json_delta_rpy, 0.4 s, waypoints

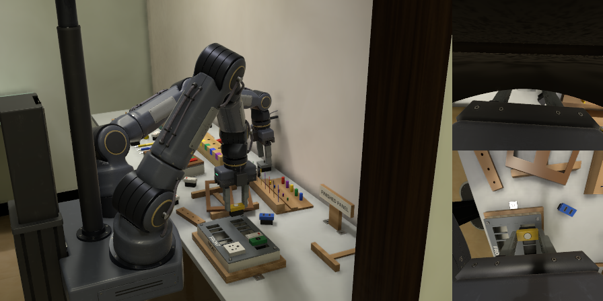R 377 -1 864, 0 0 -100, 100 0 0, 43. L 679 401 813, 10 -1 -100, -6 -100 0, 60. Base. Camera -200 -1285 1576, 37 86 -36, 92 -40 -2

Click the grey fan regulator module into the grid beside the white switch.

{"right": {"position": {"x": 0.1, "y": -0.4, "z": -4.8}, "rotation": {"roll": 0.0, "pitch": 0.1, "yaw": -0.1}, "grip": 0.30}, "left": {"position": {"x": 0.2, "y": 0.1, "z": 0.0}, "rotation": {"roll": -0.3, "pitch": -0.1, "yaw": -0.3}}, "base": {"forward": -0.1, "left": 0.2, "turn_left": 0.0}}
